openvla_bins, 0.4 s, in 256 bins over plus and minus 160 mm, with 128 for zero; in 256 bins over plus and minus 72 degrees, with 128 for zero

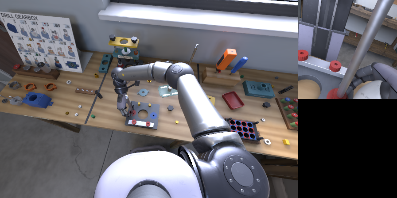R -94 66 622, 44 57 69, -40 81 -42, 20, tips 12 23 105, 20 55 105, 6 56 106, -8 34 55. Base. Head -6 63. Camera 616, 0 -45 -89

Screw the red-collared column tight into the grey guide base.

128 128 128 128 128 128 0 130 148 120 127 119 125 127 119 124 128 128 126 128 128 128 128 128
